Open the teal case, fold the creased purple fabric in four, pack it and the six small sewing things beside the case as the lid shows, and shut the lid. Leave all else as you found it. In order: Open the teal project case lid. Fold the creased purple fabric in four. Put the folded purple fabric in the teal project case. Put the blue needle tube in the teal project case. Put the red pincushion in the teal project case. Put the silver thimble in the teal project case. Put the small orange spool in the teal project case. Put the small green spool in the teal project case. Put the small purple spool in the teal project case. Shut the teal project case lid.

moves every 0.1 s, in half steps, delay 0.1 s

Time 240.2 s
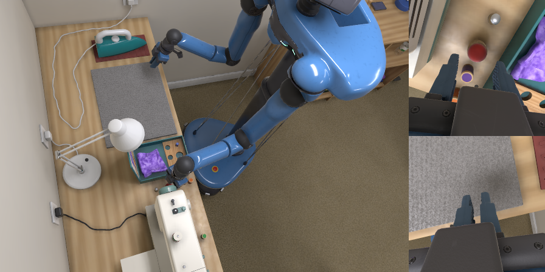C565 R495844490460591491478499597014e595813496 L529855336486599491446500584051e605810381

L496514498
L496528498
L494538498
L494542496
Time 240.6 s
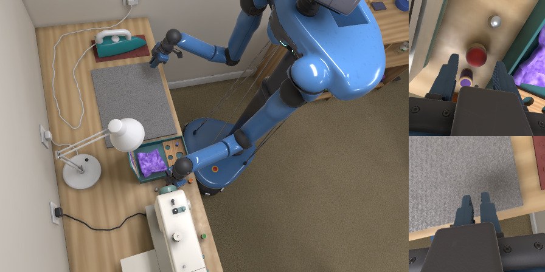C565 R495844490460591491478499597014e595813496 L528861335486599491446500584051e605810381

L494536496
L496526498
hold
L502502500
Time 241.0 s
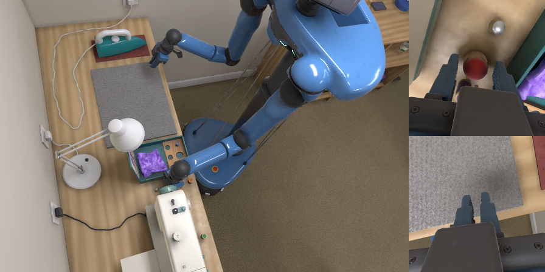C565 R495844490460591491478499597014e595813496 L527867335486599491446500584051e604810381

L502500500
hold
L500500500500500500460
L500500500500500500460
L500500500500500500460
